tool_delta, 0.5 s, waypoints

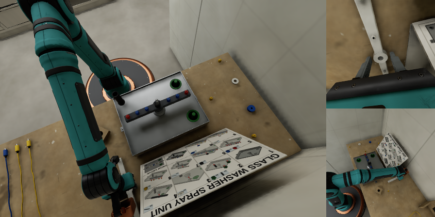R -182 694 -84, 10 97 -22, 92 0 40, 52. Camera 712, -5 93 36, 100 6 0

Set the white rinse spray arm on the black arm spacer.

R500500500500500500474
